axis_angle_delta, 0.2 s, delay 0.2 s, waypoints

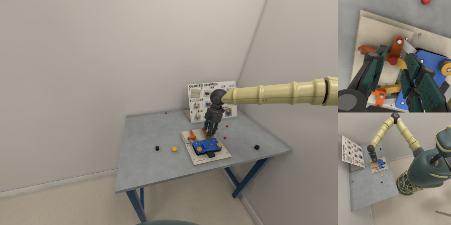R 677 -234 80, 0 0 -100, -97 -25 0, 34. Base. Camera 139 3 577, 82 3 -57, 4 -100 0

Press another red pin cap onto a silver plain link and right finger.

position: 0.3 -7.0 1.0; rotation: -0.63 0.03 -0.77 0.6
base: 0.0 0.0 0.0
